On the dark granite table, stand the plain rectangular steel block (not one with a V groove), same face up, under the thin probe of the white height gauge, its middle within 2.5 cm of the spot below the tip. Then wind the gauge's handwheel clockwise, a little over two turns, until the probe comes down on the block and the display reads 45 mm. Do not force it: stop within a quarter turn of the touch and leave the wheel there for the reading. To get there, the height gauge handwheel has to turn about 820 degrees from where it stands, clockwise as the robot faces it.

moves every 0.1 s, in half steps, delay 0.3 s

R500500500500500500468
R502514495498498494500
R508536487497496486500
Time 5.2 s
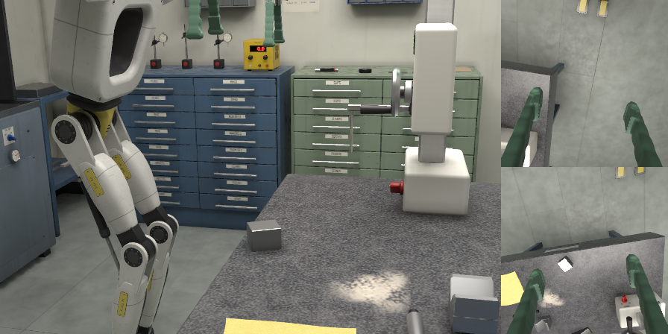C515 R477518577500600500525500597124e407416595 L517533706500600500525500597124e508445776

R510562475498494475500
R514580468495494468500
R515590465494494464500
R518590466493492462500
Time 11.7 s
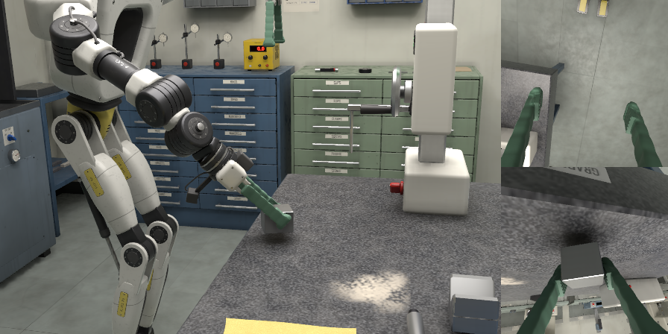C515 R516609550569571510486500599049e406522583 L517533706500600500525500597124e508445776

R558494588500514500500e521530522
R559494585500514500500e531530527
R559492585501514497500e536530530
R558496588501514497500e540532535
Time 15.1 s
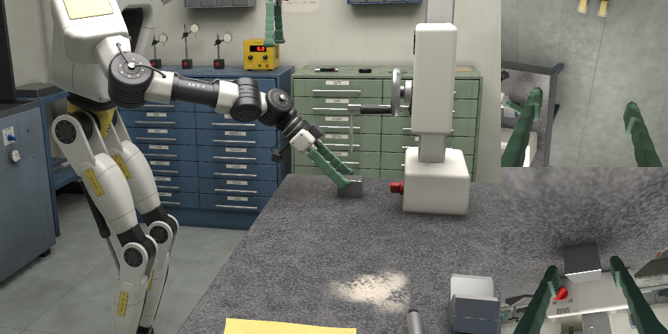C515 R557610616570569482524500597078e429545611 L517534706500600500525500597124e508445776

R482428430495500480460e448468448
R488428428495500480460e456466452
R496426427495500479460e461468461
R499424430494500477463e465472468
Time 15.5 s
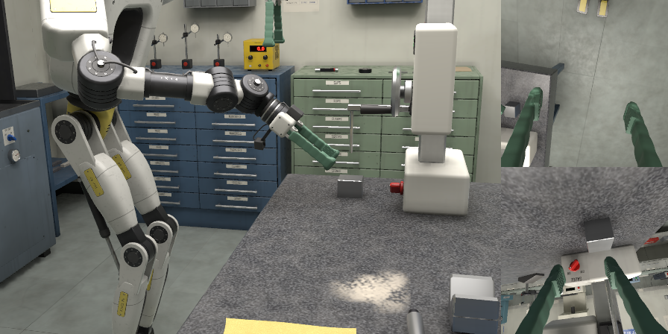C515 R548594608577560480525500597055e414542601 L517533706500600500525500597124e508445776

R506420432494500477500
R507424436494500477500
R514420436493500475500
R515424440494500477500
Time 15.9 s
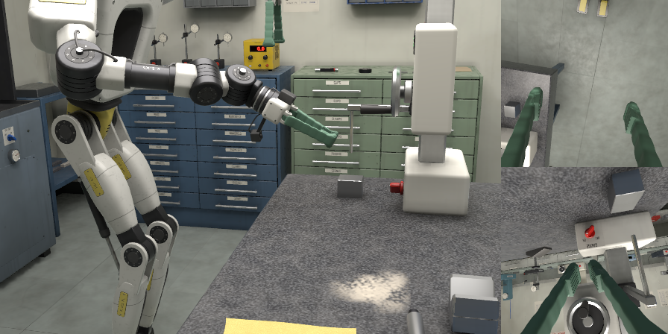C515 R547578592586547478525500597007e405535592 L517533706500600500525500597124e508445776

R513436453495500480500
R509454465497500486500
R504476482497500492500
hold
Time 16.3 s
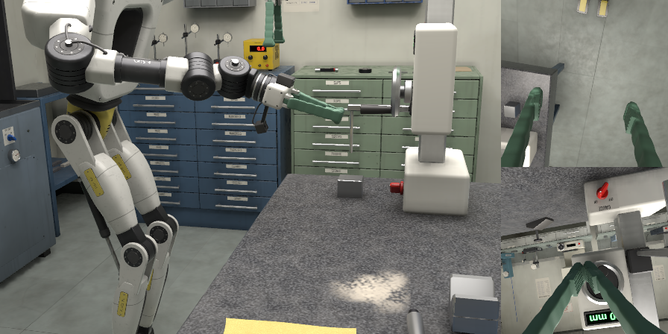C515 R550562579592531476525500597000e402531588 L517533706500600500525500597124e508445776

hold
hold
R520500495
R540500488e539502510
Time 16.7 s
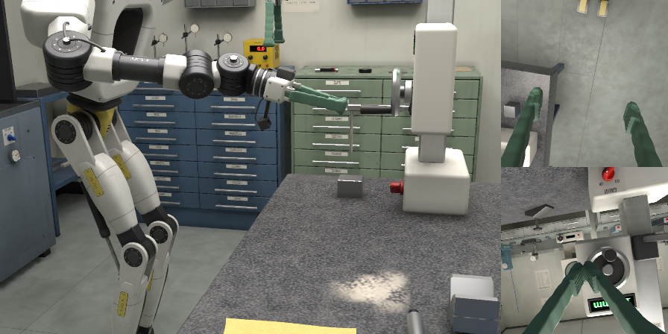C515 R551557576594526476525500597000e401530587 L517533706500600500525500597124e508445776

R551502488e549502513
R550508491
R539516501
R527524512
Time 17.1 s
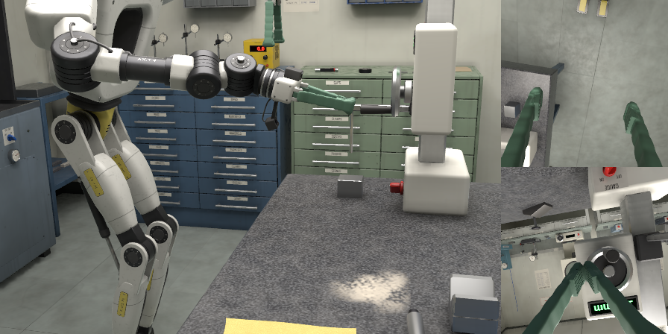C515 R556557574594526476525500597000e405531588 L517533706500600500525500597124e508445776

R518530532
R515530550
R517518566
R521504577
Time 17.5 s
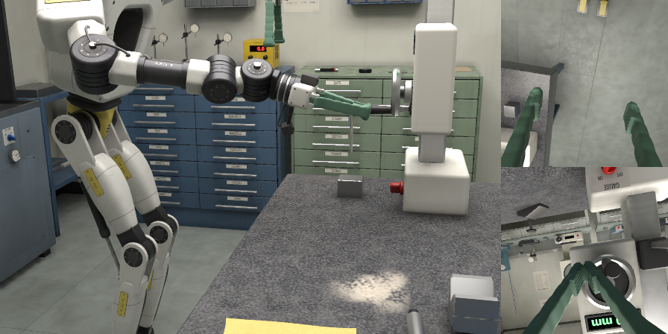C515 R564561575594526476524500597000e414533592 L517533706500600500525500597124e508445776

R521482579e520508516
R519454566
R513432544
R507424527
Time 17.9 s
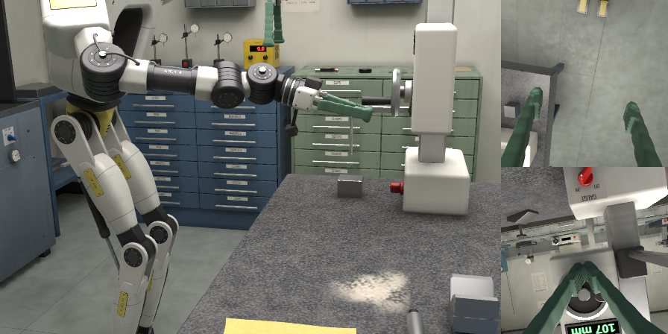C515 R568564589594526476525500597000e418538598 L517534706500600500525500597124e508446776

R501416502
R497416480
R492426458e491462467
R485452438e484462465
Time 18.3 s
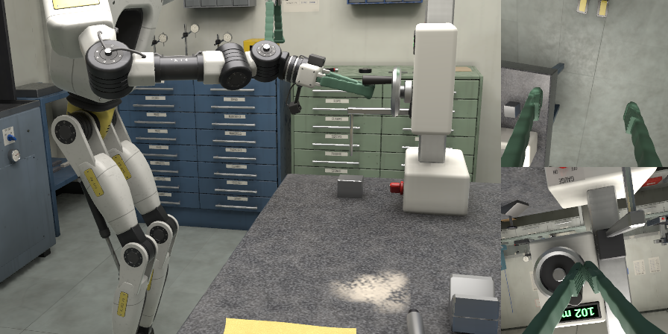C515 R570553597593526476525500597000e421536598 L517533706500600500525500597124e508445776

R479474423e476470468
R479496416e472478474
R479526421e473488482
R481544428
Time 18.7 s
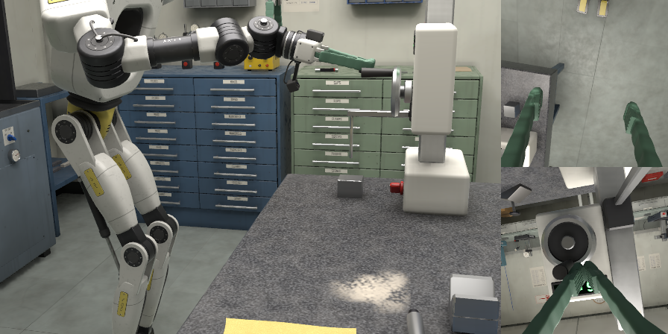C515 R568538590594526476525500597000e419530592 L517533707500600500525500597124e508445776

R485564446
R491578469
R497584492
R503582516
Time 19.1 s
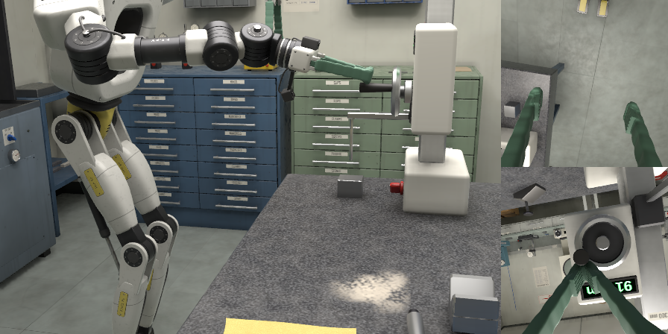C515 R564541575594526476525500597000e414527588 L517533706500600500525500597124e508445776

R508570542
R513558561
R519532574e520526527
R522514581e521518524
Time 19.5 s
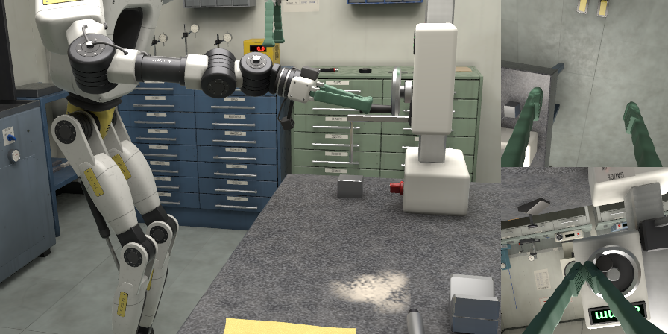C515 R564558573594526476525500597000e414532592 L517533706500600500525500597124e508445776

R522490581
R522464575
R517440554
R509426533
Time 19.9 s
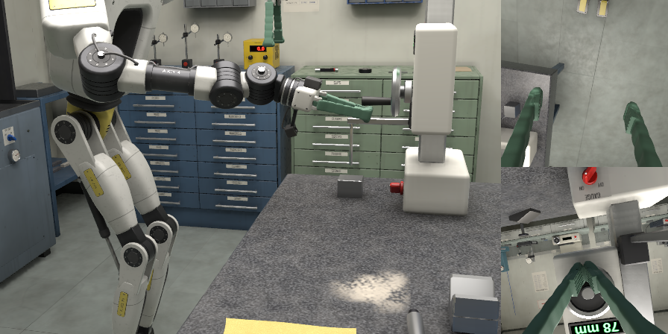C515 R567564588594526476524500597000e417538597 L517533706500600500525500597124e508446776

R503418514
R499416490e502468476
R494422466e495464468
R487440443e486464467
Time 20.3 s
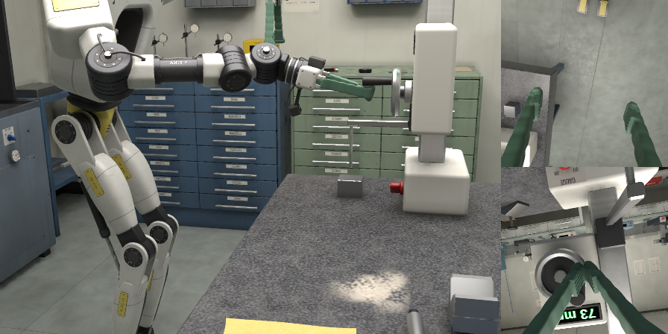C515 R570552597593526476525500597000e420538599 L517533706500600500525500597124e508445776

R481472428e479472469
R479486416e476474473
R478516419e473486478
R481538426e476494485
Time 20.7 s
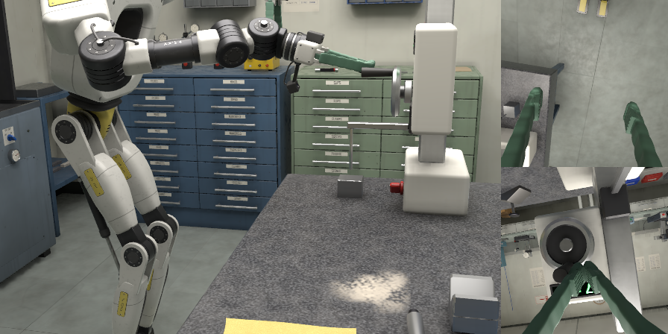C515 R568538590594526476525500597000e419532594 L517533707500600500525500597124e508446776

R485560444
R489570462
R495584485
R500584506
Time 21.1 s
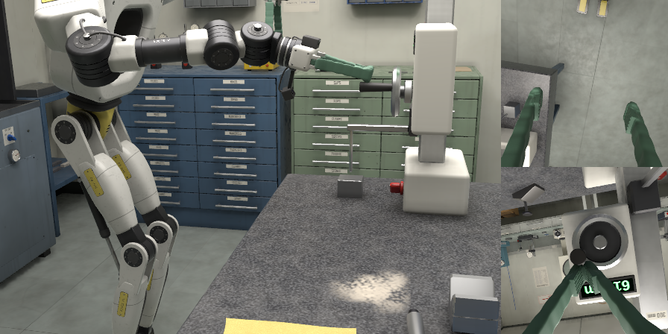C515 R565540576594526476524500597000e415528589 L517534706500600500525500597124e508446776

R507576533
R513562555
R517540568
R519522572e517520526
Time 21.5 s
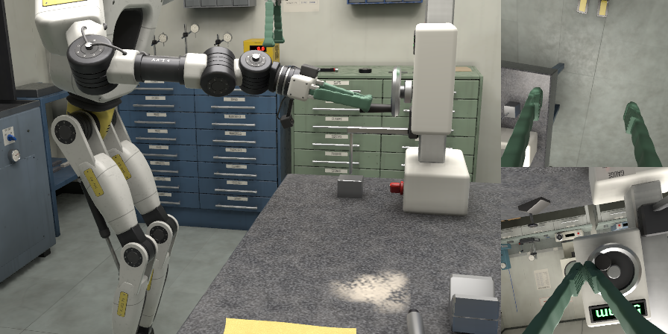C515 R564557572594526476525500597000e414533592 L517533706500600500525500597124e508446776

R517504566
R517494562
R513478544
R510474535
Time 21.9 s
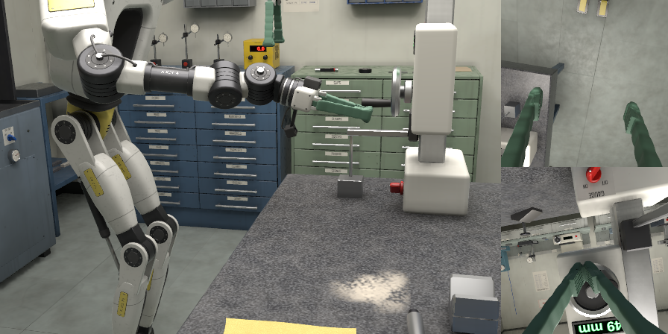C515 R567564585594526476525500597000e416539598 L517533706500600500525500597124e508445776

R506474523
R503478516
R503482514
R504486511
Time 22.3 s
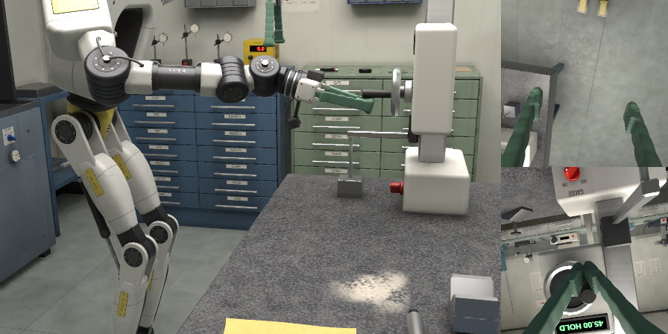C515 R569560593594526476525500597000e419540601 L517533706500600500525500597124e508445776

R503490508
hold
hold
hold
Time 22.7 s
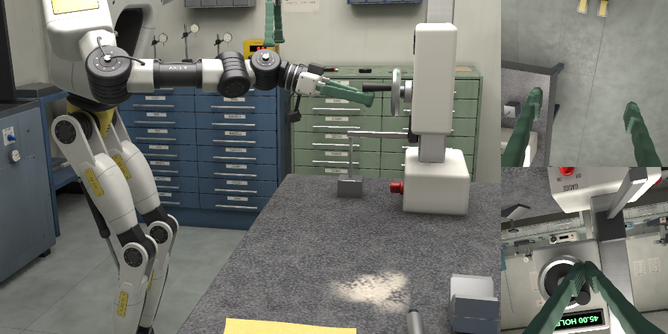C515 R570557596594526476525500597000e420540601 L517533706500600500525500597124e508445776

R479504501
R457510504500500500540
R434514510500500500540e441502478
R421508515500500500540e431498473
R416504519500500500540e428496475
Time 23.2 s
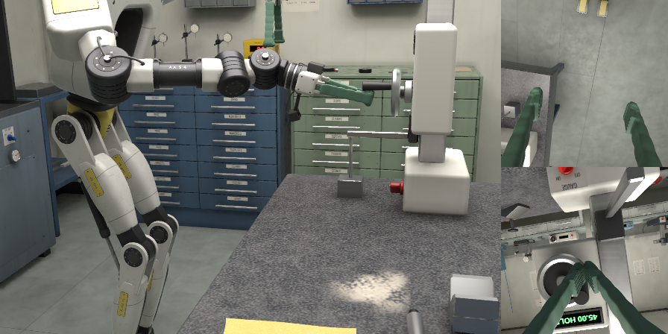C515 R568557596594526476525500597000e419540600 L517533706500600500525500597124e508445776

R420502520500500500540e431494478
R436500518500500500540e445492483
R453502512500500500540
R475502507500500500540
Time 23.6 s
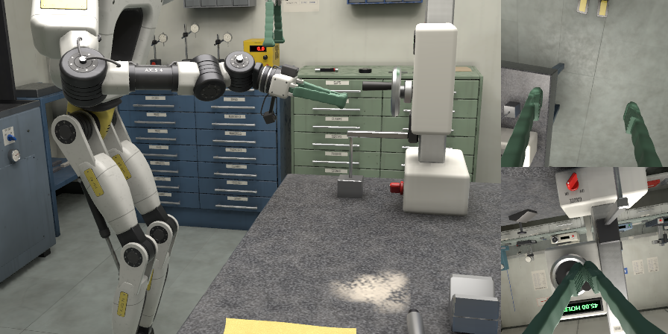C515 R552558599594526476525500597000e404540595 L517534706500600500525500597124e508446776

R492502501500500500540
R500502500500500500540
R502502499500500500540
R500500500500500500540
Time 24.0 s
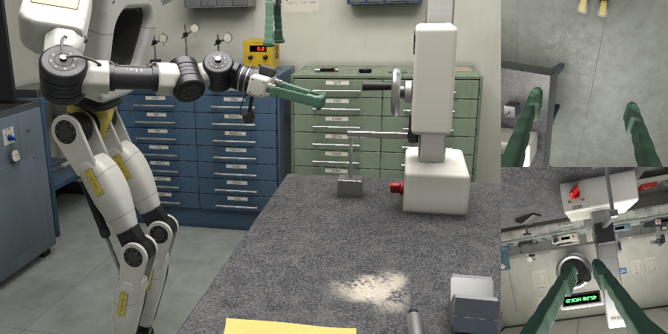C515 R541558602594526476525500597031e395538592 L517533706500600500525500597124e508446776

R500500500500500500540
R500500500500500500535
hold
hold
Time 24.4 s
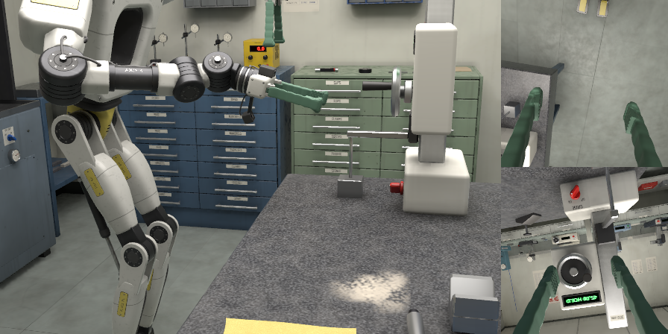C515 R542559602594526476525500597081e395539592 L517534706500600500525500597124e508445776

hold
hold
hold
hold
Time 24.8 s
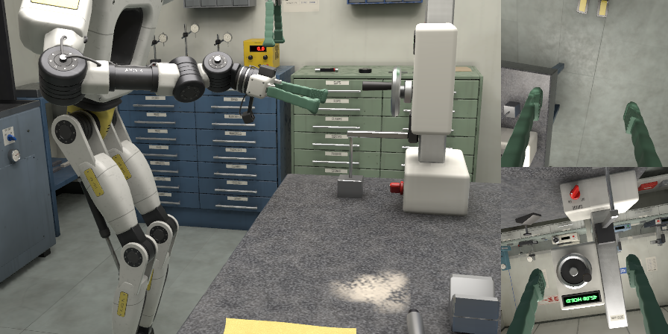C515 R542558602594526476525500597123e395539592 L517533706500600500525500597124e508445776

hold
hold
hold
hold
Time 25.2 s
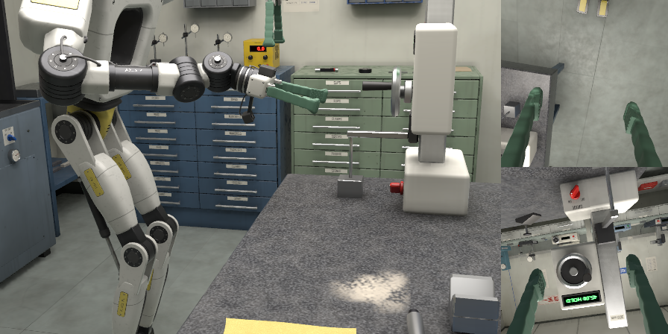C515 R542558602594526476525500597123e395539592 L517533706500600500525500597124e508445776

hold
hold
hold
hold
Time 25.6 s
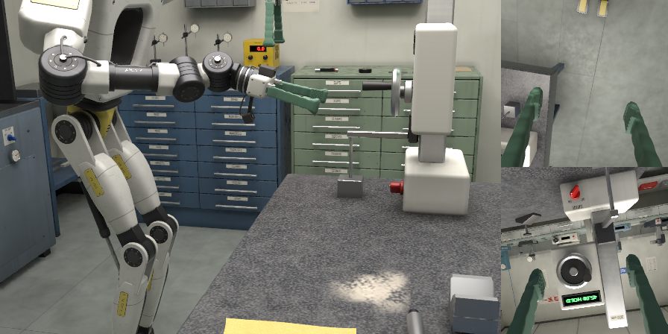C515 R542558602594526476525500597123e395539592 L517533706500600500525500597124e508445776

done
